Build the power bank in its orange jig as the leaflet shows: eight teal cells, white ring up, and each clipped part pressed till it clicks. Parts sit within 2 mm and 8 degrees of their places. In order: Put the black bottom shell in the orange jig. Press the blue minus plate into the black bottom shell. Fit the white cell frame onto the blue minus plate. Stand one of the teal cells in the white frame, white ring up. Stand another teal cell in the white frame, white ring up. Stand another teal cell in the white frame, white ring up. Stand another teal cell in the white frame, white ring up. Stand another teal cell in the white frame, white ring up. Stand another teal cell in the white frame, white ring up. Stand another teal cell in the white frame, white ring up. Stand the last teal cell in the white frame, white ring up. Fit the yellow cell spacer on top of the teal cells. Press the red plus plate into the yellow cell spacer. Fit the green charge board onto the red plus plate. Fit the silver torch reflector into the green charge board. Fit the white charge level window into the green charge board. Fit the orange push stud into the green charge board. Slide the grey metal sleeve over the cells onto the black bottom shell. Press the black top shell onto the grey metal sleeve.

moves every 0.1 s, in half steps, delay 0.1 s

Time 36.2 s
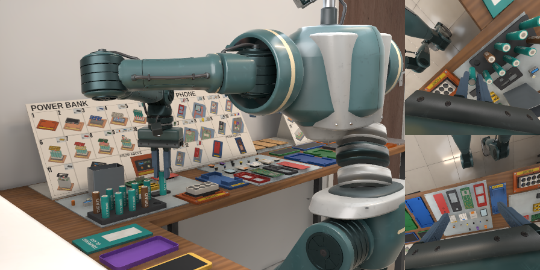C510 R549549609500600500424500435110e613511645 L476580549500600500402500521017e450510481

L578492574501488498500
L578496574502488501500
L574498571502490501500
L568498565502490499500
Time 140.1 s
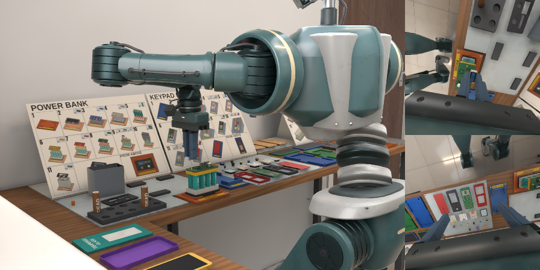C510 R549549609500600500424500435110e612512645 L492574566500600500435500576013e450507504

hold
hold
hold
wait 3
L502508501
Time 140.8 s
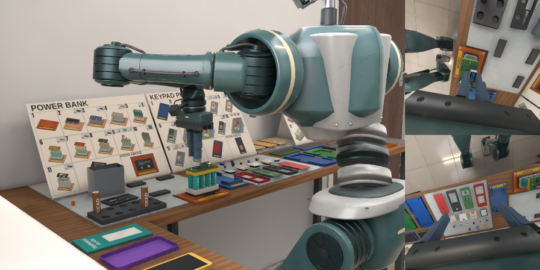C510 R549549609500600500424500435110e612512645 L493574566500600500435500576013e450507505

L502516501
L502520501
L500520500
L501518498
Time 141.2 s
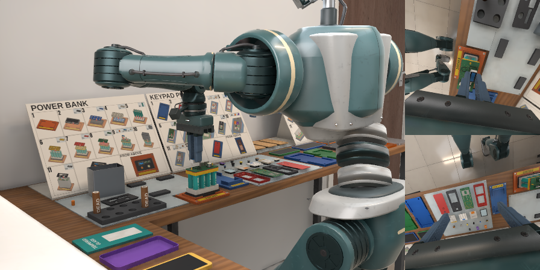C510 R549549609500600500424500435110e612512645 L493577566500600500435500576013e450509506

L501514498
L500510500
L499510502
L500514500
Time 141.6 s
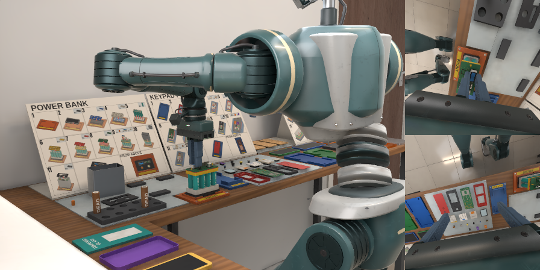C510 R549549609500600500424500435110e612512645 L493580566500600500435500576013e450510506

L500516500
L500516500
hold
L500510500
